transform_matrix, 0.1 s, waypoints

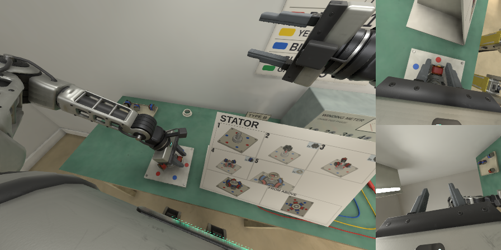R 437 -24 1218, 34 94 0, 0 0 -100, 50. L 298 109 838, 7 -49 -87, -99 -12 -1, 36. Base. Head 18 51. Camera 112 23 1302, 60 19 -78, 31 -95 0
right matrix: 0.939 -0.004 0.343 0.437 -0.343 -0.003 0.939 -0.024 -0.003 -1.000 -0.005 1.218; gripper: 0.050
left matrix: 0.097 -0.993 0.068 0.298 -0.863 -0.118 -0.491 0.109 0.495 -0.011 -0.869 0.838; gripper: 0.036
base: 0.000 0.000 0.000
head: 0.313 0.891

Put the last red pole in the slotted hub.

right matrix: 0.938 0.006 0.347 0.436 -0.347 0.002 0.938 -0.024 0.005 -1.000 0.004 1.218
left matrix: 0.092 -0.994 0.065 0.315 -0.863 -0.112 -0.493 0.138 0.497 -0.011 -0.867 0.884
head: 0.313 0.886
